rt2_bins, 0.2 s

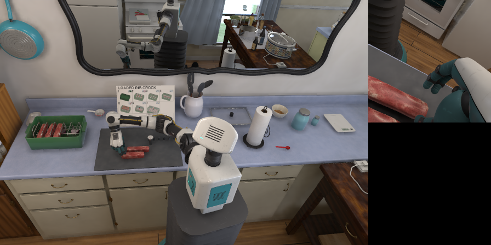R 316 -533 91, -23 -6 -97, 18 98 -10, 42, tips 15 18 124, 24 75 126, 6 75 125, -10 40 67, -21 39 60. Base. Camera 368 586 1312, -28 -69 -66, -95 31 7

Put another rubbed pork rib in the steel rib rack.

0 128 128 113 128 128 128 143 128 128 128 128 128 128 128 128 128 128 128 128 128 128 128 128 128 128
